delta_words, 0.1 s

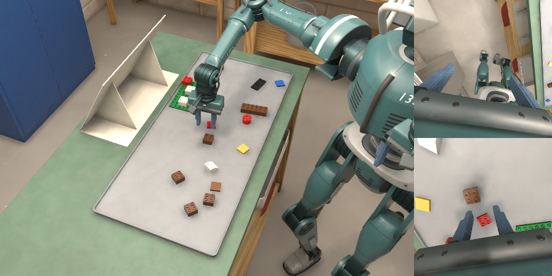R -6 1028 1005, -1 100 0, -96 -1 28, 40. L 394 685 509, 0 100 0, -56 0 83, 110. Base. Camera 1089, 0 74 67, 100 0 0

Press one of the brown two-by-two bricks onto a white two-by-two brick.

R right 8 down 8 near 28 tipaway 0 B500500500
